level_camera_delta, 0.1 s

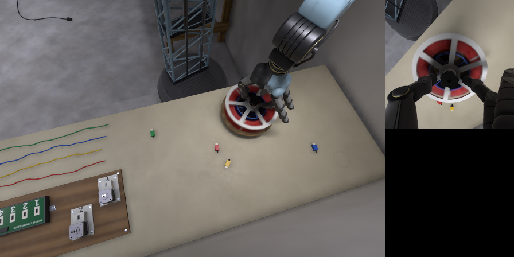R 246 597 344, -1 100 -1, 87 0 -49, 58, tips 0 -41 176, 30 121 160, 0 40 178, -30 122 160. Base. Camera 726, 2 94 35, 100 -2 0

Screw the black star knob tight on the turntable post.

R499500499501460500501t500499500i500504496m500500500r500503497 B500500500
